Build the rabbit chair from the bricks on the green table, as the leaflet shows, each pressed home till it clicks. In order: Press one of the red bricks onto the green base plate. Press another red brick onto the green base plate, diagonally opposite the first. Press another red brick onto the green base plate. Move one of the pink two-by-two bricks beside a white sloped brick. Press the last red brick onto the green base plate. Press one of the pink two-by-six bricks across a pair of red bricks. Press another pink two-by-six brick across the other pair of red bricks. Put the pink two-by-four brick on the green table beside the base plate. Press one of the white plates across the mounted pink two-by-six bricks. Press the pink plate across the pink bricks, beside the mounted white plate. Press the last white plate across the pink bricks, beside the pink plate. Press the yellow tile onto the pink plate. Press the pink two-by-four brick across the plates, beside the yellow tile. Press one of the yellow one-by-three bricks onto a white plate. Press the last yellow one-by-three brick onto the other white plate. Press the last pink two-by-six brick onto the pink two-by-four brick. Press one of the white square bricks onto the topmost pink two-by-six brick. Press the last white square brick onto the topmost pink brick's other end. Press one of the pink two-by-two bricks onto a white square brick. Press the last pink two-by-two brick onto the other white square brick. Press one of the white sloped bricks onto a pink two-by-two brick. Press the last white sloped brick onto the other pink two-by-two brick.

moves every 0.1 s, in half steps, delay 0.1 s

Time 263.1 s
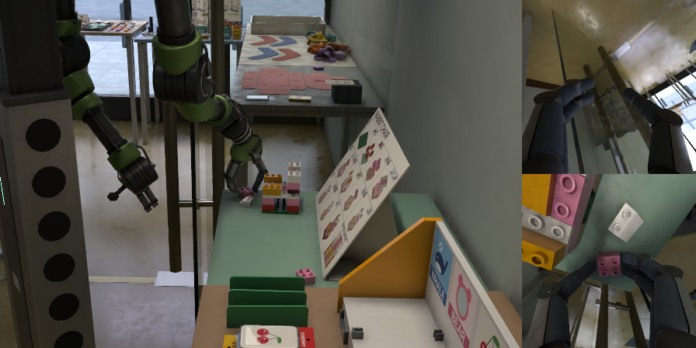C523 R492667623500600500411500454035t500473646i512526646m488525646e461571540 L418682638508578562433458562041t500529645i512472647m488472647e380574609

Rt500505500i500496500m500496500
Rt500502500m500496500
Rt500506498i500496499m500496499
Rt500520492i500486496m500486495
Rt500531484i500477491m500476490
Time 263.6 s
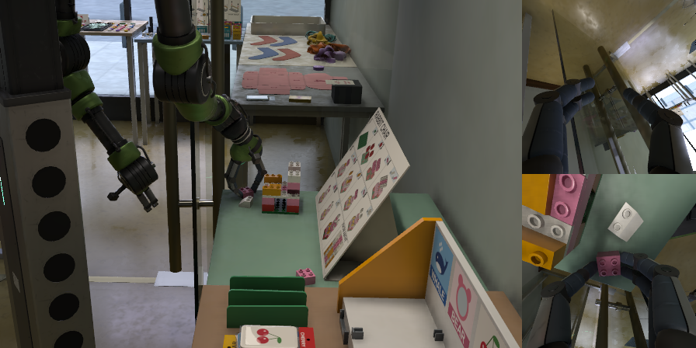C523 R492667623500600500411500454029t500477646i512523646m488522647e461571540 L418682638508578562433458562041t500529645i512472647m488472647e380574609

Rt500533482i500474489m500473489
Ri500473488m500472488
Rt500531484i500472488
hold
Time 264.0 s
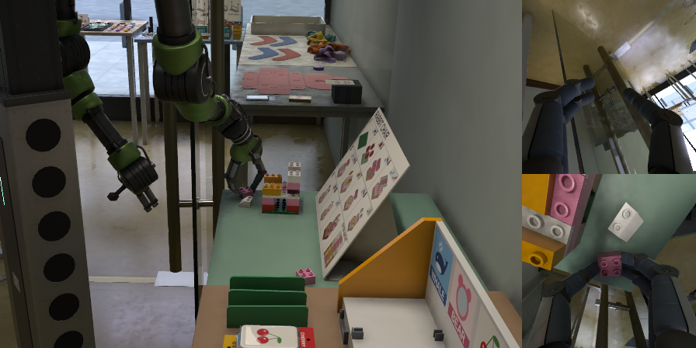C523 R492667623500600500411500454025t500480644i512522646m488522646e461571540 L418682638508578562433458562041t500529645i512472647m488472647e380574609

hold
R500484497
R502466496
R506432489501506502500
R515404484504514502500
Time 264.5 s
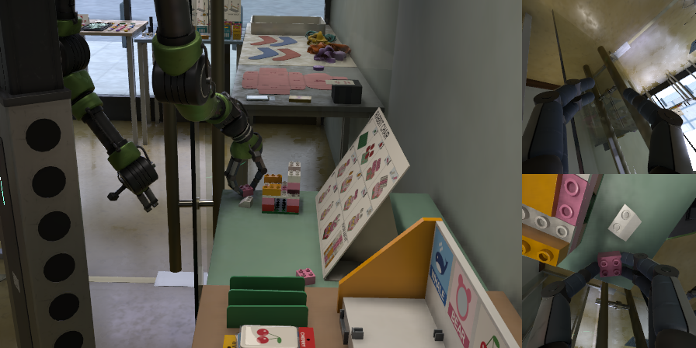C523 R492663623500600500411500455025t500480644i512522646m488522646e460572537 L418682638508578562433458562041t500529645i512472647m488472647e380574609

R538384477504526502500
R563380474501538502500
R591392473498550501500
R611410474496554501500
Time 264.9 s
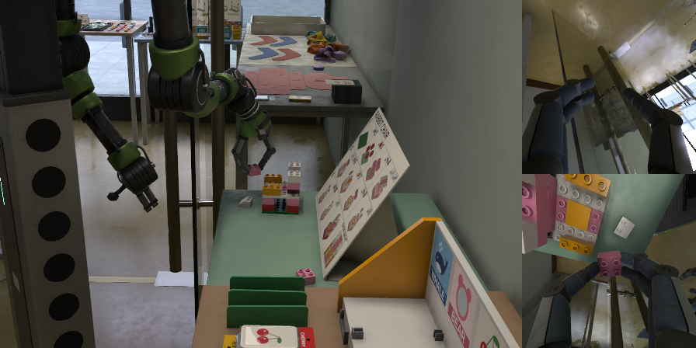C523 R498647620499600502405500468025t500480644i512522646m488522646e460573532 L418682638508578562433458562041t500529645i512472647m488472647e380574609

R616430478497552503500
R612448482495548504500
R590470484498538504500
R570488489497530503500
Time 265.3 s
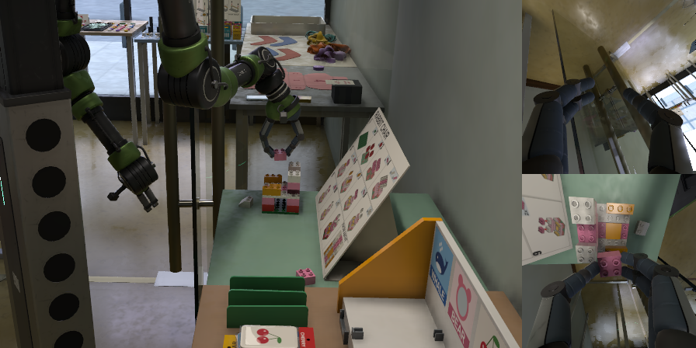C523 R516636617497600501400497496025t500480644i512522646m488522646e465572536 L418682638508578562433458562041t500529645i512472647m488472647e380574609

R542508490498518501500
R522518494
R507516496
hold
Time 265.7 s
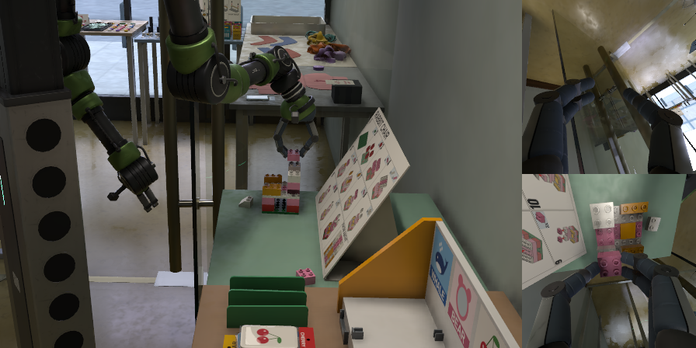C523 R524637616496600500400496506025t500480644i512522646m488522646e469571540 L418682638508578562433458562041t500529645i512472647m488472647e380574609

R502502499t500530485
hold
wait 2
R499502498500500503500
R502504499498498504500
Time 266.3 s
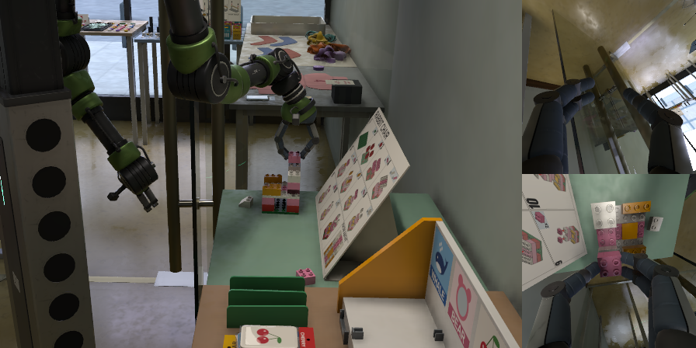C523 R524637616496600500400496507025t500480644i512522646m488522646e469571540 L418682638508578562433458562041t500529645i512472647m488472647e380574609

R502508499
R502510499
hold
R500504500
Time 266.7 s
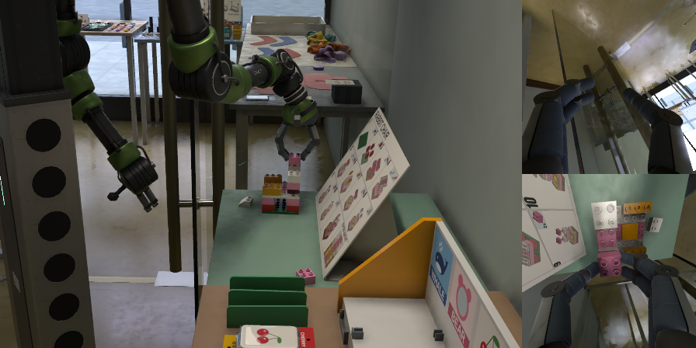C523 R524639616495600499400495506025t500480644i512522646m488522646e470570541 L418682638508578562433458562041t500529645i512472647m488472647e380574609

R500502500
R500502500
R501502502
R501504502
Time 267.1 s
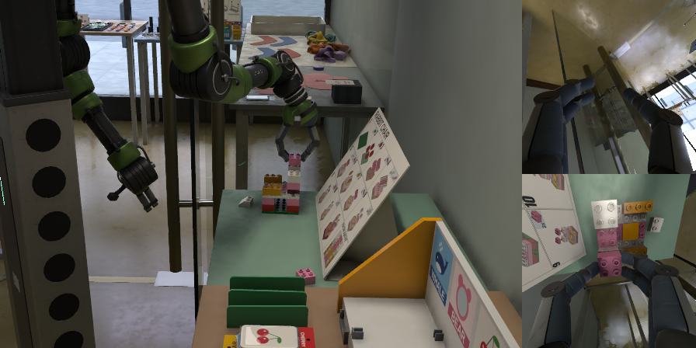C523 R524639616495600499400495506025t500480644i512522646m488522646e470570541 L418682638508578562433458562041t500529645i512472647m488472647e380574609

R499510498t500529486i500471487m500471487
R496518495
R495524494
R496524495
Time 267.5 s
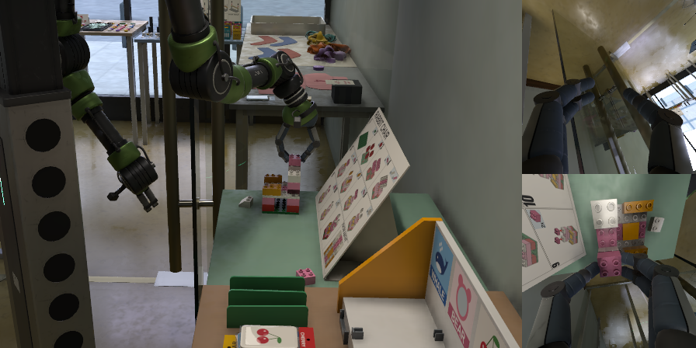C523 R524640616495600499400495506025t500480644i512522646m488522646e470570542 L418682638508578562433458562041t500529645i512472647m488472647e380574609

R496522495
R498520494t500532483i500474490m500473489
R497512497
R499506498
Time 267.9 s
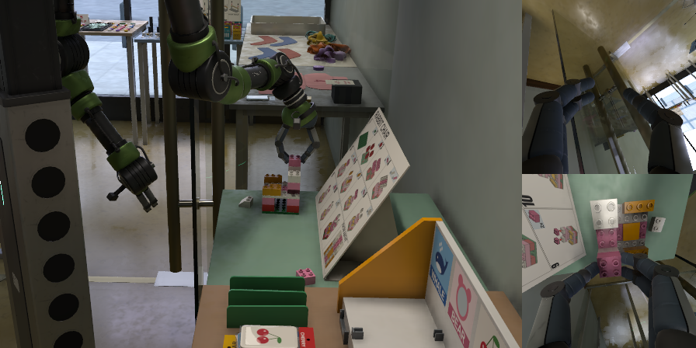C523 R524640616495600500400495506025t500480644i512522646m488522646e470570542 L418682638508578562433458562041t500529645i512472647m488472647e380574609

R499504498
hold
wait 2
R497504497t500517494i500486496m500486496
R499502498t500501500i500499500m500499500
